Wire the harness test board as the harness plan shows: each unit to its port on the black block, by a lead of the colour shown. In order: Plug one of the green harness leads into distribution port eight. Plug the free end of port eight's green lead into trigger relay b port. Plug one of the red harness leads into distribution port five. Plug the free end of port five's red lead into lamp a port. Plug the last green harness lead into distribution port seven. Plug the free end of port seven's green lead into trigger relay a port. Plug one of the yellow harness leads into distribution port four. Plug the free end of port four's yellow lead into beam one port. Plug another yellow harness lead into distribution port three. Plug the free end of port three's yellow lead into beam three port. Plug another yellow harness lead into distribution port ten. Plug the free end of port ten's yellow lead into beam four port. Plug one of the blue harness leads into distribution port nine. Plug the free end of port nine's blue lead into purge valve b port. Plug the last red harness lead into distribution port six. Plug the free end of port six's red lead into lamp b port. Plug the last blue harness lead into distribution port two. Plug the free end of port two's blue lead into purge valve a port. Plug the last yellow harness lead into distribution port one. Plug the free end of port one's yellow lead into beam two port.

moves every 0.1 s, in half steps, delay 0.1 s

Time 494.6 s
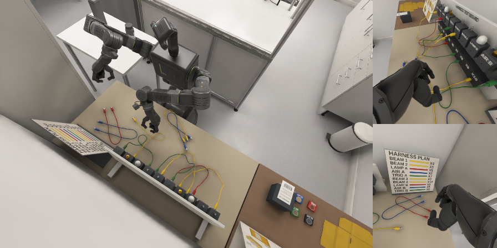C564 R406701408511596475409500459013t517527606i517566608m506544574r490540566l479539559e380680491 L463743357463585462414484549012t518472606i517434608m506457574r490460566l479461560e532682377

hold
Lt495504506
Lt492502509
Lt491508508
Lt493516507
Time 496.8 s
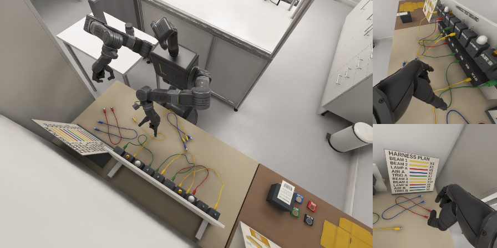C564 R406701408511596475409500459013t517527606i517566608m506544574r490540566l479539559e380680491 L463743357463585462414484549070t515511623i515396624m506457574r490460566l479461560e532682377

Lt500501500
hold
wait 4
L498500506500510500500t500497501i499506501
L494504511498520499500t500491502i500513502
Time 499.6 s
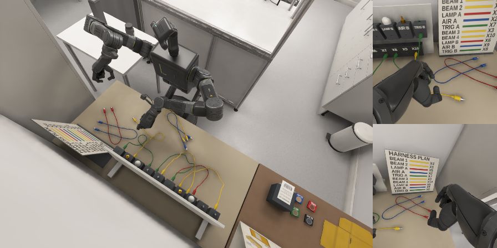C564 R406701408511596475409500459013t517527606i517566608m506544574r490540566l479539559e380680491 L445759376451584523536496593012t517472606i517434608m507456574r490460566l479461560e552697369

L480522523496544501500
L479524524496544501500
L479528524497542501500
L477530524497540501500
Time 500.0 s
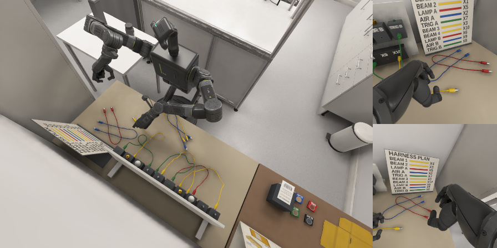C564 R406701408511596475409500459013t517527606i517566608m506544574r490540566l479539559e380680491 L441764381459585534561498579012t517472606i517434608m507456574r490460566l479461560e550699368

L480534523497534501500
L483534519497526501500
L489524513499514502500
hold
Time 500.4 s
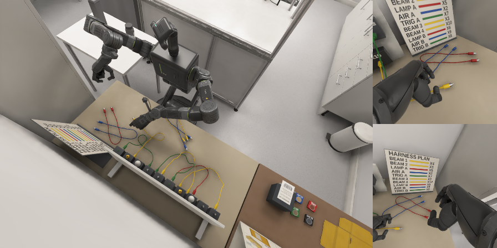C564 R406701408511596475409500459013t517527606i517566608m506544574r490540566l479539559e380680491 L438770385465585540575499567012t517472606i517434608m507456574r490460566l479461560e545701367

L501502503
hold
L502498501
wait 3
L492512510
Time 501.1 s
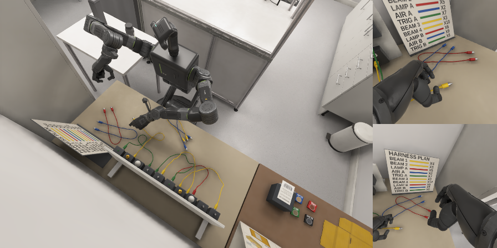C564 R406701408511596475409500459013t517527606i517566608m506544574r490540566l479539559e380680491 L437771385465585540575500567012t517472606i517434608m507456574r490460566l479461560e545702367

L485526520
L480540527500502500500
L479542524e469540491
L485540520e470538494
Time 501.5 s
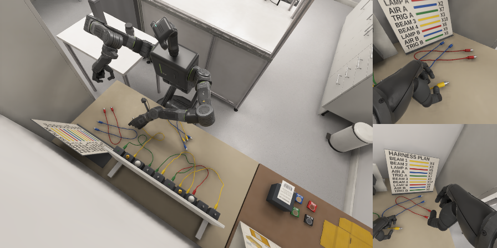C564 R406701408511596475409500459013t517527606i517566608m506544574r490540566l479539559e380680491 L434777389465585540575499566012t517472606i517434608m507456574r490460566l479461560e540708365

L491534514497500501500e483534494
L497520508
hold
hold
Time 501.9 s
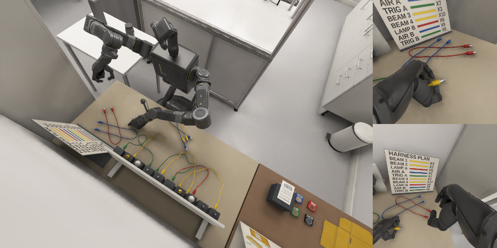C564 R406701408511596475409500459013t517527606i517566608m506544574r490540566l479539559e380680491 L432782390465585539575501566012t517472606i517434608m507456574r490460566l479461560e538713365

hold
hold
hold
L502500501
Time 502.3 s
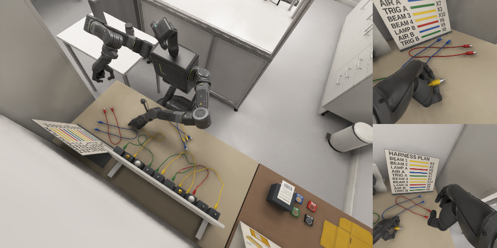C564 R406701408511596475409500459013t517527606i517566608m506544574r490540566l479539559e380680491 L432782390465585539575501566012t517472606i517434608m507456574r490460566l479461560e538713365

hold
hold
L502498501
L502496501
Lt500500501
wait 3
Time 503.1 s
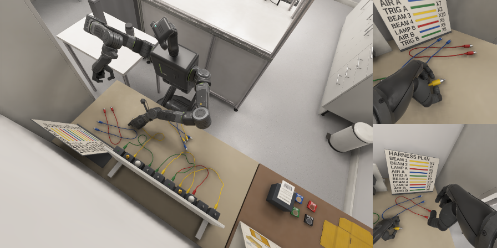C564 R406701408511596475409500459013t517527606i517566608m506544574r490540566l479539559e380680491 L432782390465585539575500566012t517472607i517434608m507456574r490460566l479461560e538712365

hold
Lt500497499i500503500
Lt500495499i501505500
Li501505500
Lt500497500i501505500
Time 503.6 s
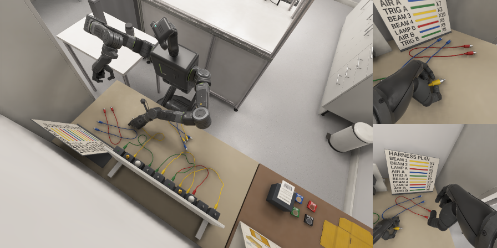C564 R406701408511596475409500459013t517527606i517566608m506544574r490540566l479539559e380680491 L432782390465585539575501566006t517468606i518438608m507456574r490460566l479461560e538712365

Li500505500
Lt500499500i500505500
Lt500499499i500503499
Lt501491495i502509494m500500497r500500498l500500498
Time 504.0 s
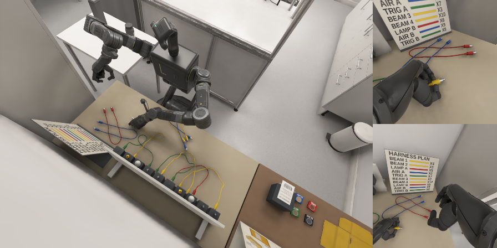C564 R406701408511596475409500459013t517527606i517566608m506544574r490540566l479539559e380680491 L432781390465585539575501566004t517468607i518442608m507456574r490460566l479461560e538712365

Lt502484491i503514490r500500497l500500497
Lt503482490i504516489m500500497r500500497
L500496500t503481490i504518489m500500497r500500497l501500497
L500490500m500500497r500500497
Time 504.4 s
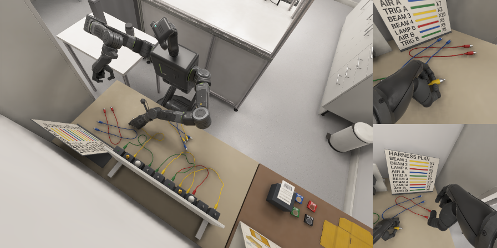C564 R406701408511596475409500459013t517527606i517566608m506544574r490540566l479539559e380680491 L432782390465585539575500566001t518466606i518443607m507456571r490460562l479461556e538712365

L502482501m500500497r500500497l501499498
L501472503t502481489m500500497r500500497l500500498
L501464503
L501464503i504518487m500500497r500499497l500500498
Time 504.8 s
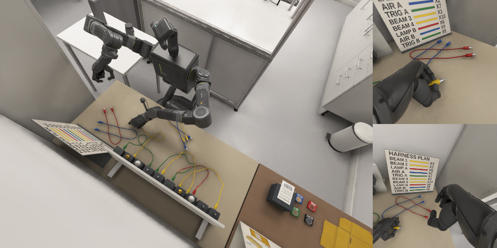C564 R406701408511596475409500459013t517527606i517566608m506544574r490540566l479539559e380680491 L432777390465585539575501566001t517466606i518443608m507456567r490460559l479461554e538709365

L502468501
L502478501m500500497
L502486501m500499498r499499499l500499499
L502494501
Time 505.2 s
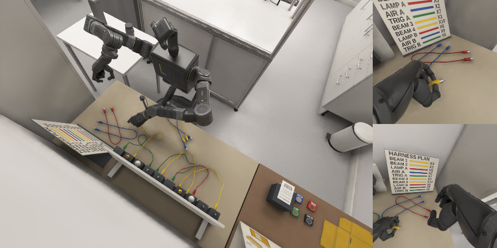C564 R406701408511596475409500459013t517527606i517566608m506544574r490540566l479539559e380680491 L432773390465585539575501566001t517466606i519443608m507456563r490459557l479460552e539705366

hold
Lr500498499l500499499
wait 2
L511490491502490501500
L522484478502480501500
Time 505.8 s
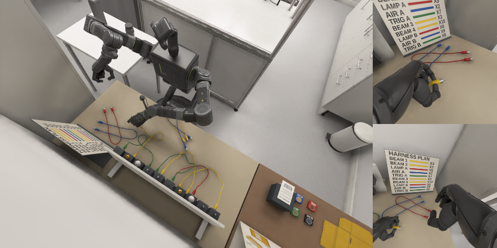C564 R406701408511596475409500459013t517527606i517566608m506544574r490540566l479539559e380680491 L433773390464585539574500567002t517466606i519443608m507455563r490457556l478459551e540705366

L535476466503468499500e538494500
L539472461501462498500e537488502
L543468456501460498500e539486505
L543468454503458499500e539488505
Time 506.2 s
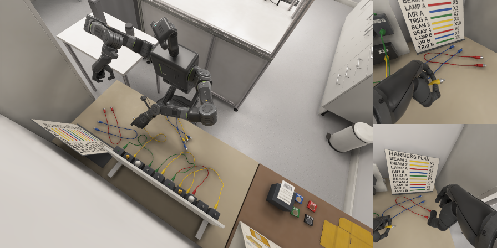C564 R406701408511596475409500459013t517527606i517566608m506544574r490540566l479539559e380680491 L439768382457585531557499582002t517466606i519443608m507455563r490457556l478459551e547704366

L543466454503458499500e536484506
L543468456503458499500e526484509
L543468456501458498500
L543468454503458499500
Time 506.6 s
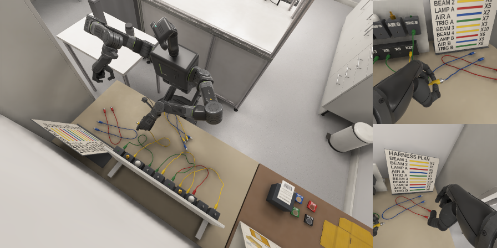C564 R406700408511596475409500459013t517527606i517566608m506544574r490540566l479539559e380680491 L447762372450584519532497595002t517466606i519443608m507455563r490457556l478459551e553701368

L545470454503458499500
L543470454503456499500
L543472454501456498500
L541472455503458499500
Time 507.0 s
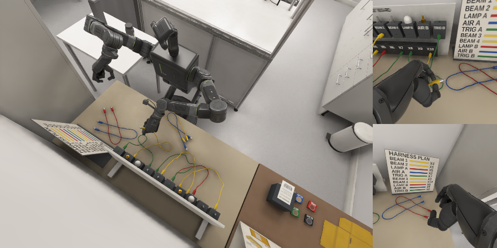C564 R406701408511596475409500459013t517527606i517566608m506544574r490540566l479539559e380680491 L455757363447585506504496600002t517466606i519443608m507455563r490457556l478459551e557699369

L542472453503458499500e508480509
L542474453503458499500
L543476454503458499500
L544478452503458499500
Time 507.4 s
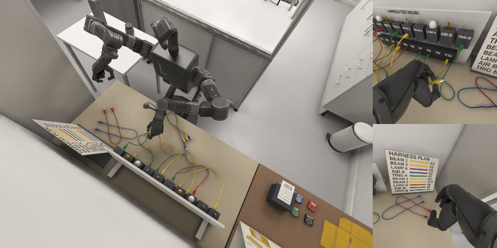C564 R406701408511596475409500459013t517527606i517566608m506544574r490540566l479539559e380680491 L463752353447585493477494597002t517466606i519443608m507455563r490457556l478459551e559696371

L544478452502456501500
L542480451502456501500
L542480453502458501500
L542480451502458501500e494488504
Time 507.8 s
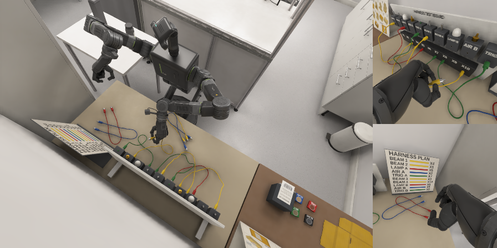C564 R406701408511596475409500459013t517527606i517566608m506544574r490540566l479539559e380680491 L471749343451585480451492587002t517466606i519443608m507455563r490457556l478459551e560695371

L544480452502458501500
L542482451502458501500
L543484449503456499500
L541486449503456499500
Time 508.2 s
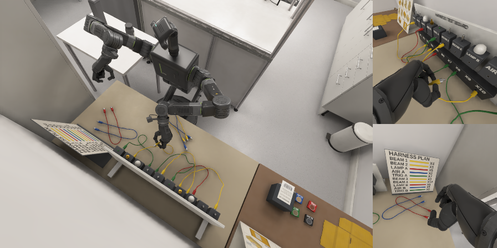C564 R406701408511596475409500459013t517527606i517566608m506544574r490540566l479539559e380680491 L480746333458585469429490570002t517466606i519443608m507455563r490457556l478459551e559693372

L535492447502460501500
L522500442500464500500
L495504428500474500500
L469504419500486500500
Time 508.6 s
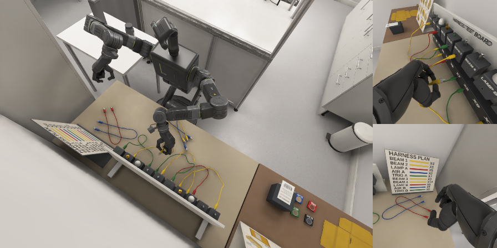C564 R406701408511596475409500459013t517527606i517566608m506544574r490540566l479539559e380680491 L484745321466585461414489551002t517466606i519443608m507455563r490457556l478459551e554694371

L459502429
L465500448
L480496472
L491496489497500501500
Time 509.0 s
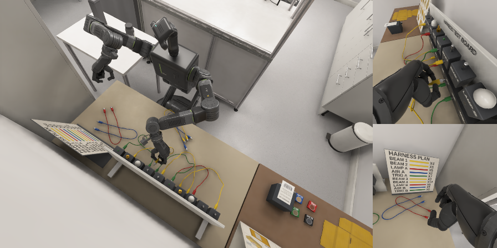C564 R406701408511596475409500459013t517527606i517566608m506544574r490540566l479539559e380680491 L478746310467586461413489549002t517466606i519443608m507455563r490457556l478459551e545696369

hold
hold
hold
hold
hold
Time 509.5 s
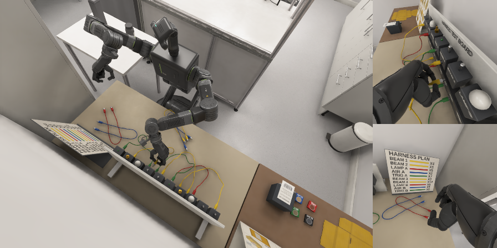C564 R406701408511596475409500459013t517527606i517566608m506544574r490540566l479539559e380680491 L477746310467585460413489549002t517466606i519443608m507455563r490457556l478459551e544696369

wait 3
L499496497
L496496494501500498500
L492496491
L494496492
L494496492
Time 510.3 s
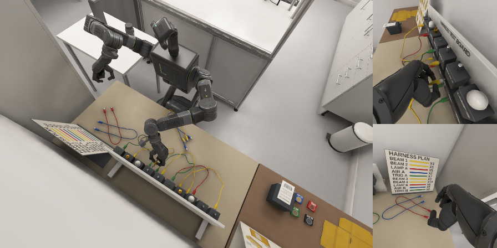C564 R406701408511596475409500459013t517527606i517566608m506544574r490540566l479539559e380680491 L476746308467586460413490549002t517466606i519443608m507455563r490457556l478459551e542696369

L494496492
L494496492
L494498492
hold
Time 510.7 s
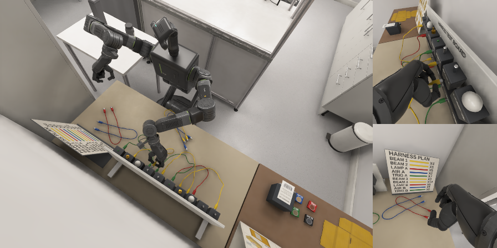C564 R406701408511596475409500459013t517527606i517566608m506544574r490540566l479539559e380680491 L475745306468586460413490549002t517466606i519443608m507455563r490457556l478459551e541697369

L495498496
hold
hold
hold
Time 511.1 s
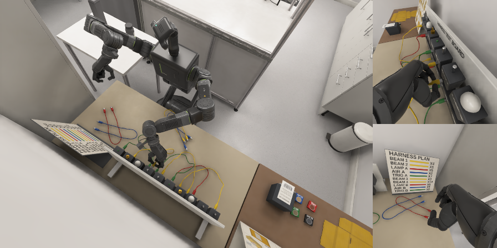C564 R406701408511596475409500459013t517527606i517566608m506544574r490540566l479539559e380680491 L475746306468586460413490549002t517465606i519443608m507455563r490457556l478459551e540697369

L496498494
L494498492
L491498490
L489498488t505482490
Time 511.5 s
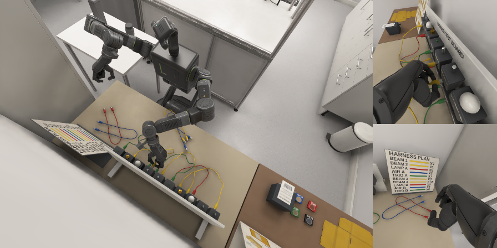C564 R406700408511596475409500459013t517527606i517566608m506544574r490540566l479539559e380680491 L475746305468586460413490549002t516465606i519443608m507455563r490457556l478459551e539697369

L489498488
L487498487
hold
Lt504482489
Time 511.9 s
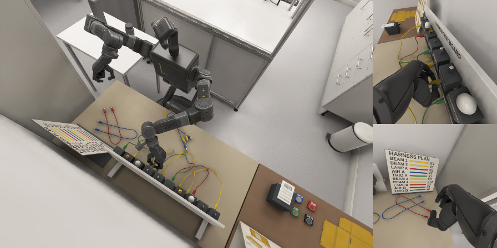C564 R406700408511596475409500459013t517527606i517566608m506544574r490540566l479539559e380680491 L474746304468586460413490548002t516465606i518443608m507455563r490457556l478459551e538698369

hold
hold
R481486517 L495498496t502490495i502510494
R464470538 L498498499t501500500i500501500
R443454561 L501496503t500501500i500499500
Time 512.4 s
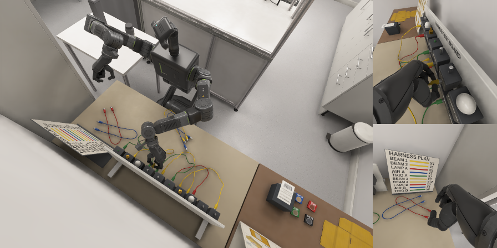C564 R405699410511596475409500459013t517527606i517566608m506544574r490540566l479539559e379681494 L474746304467586460413490549002t515465605i518442608m507455563r490457556l478459551e538698369

R433448572 L503498503t500502500i500499500e503492503
R428442579 L502498505t500503501i500499500
R427440583 L506494508t500504502i500498500
R429444583e494516561 L512478519t501507500i499492499m500501504r500502504l500500502
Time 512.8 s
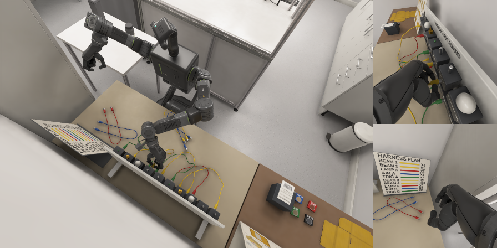C564 R392690423511596475409500459013t517527606i517566608m506544574r490540566l479539559e376685506 L474746305467586460413490549005t515468606i518440608m507455563r490457556l478459551e539696369

R432452580 L524462536500504500500t501504500i499492499m500502507r500501503l500501503
R443466567 L535456563500510500500t501502499i499495499m500502507r500502507l501502506
R458476549 L542466586500514500500t501499500i500499500m500500506
R476488528 L524482601499522497500i500501500m500499504r500500504l500500503
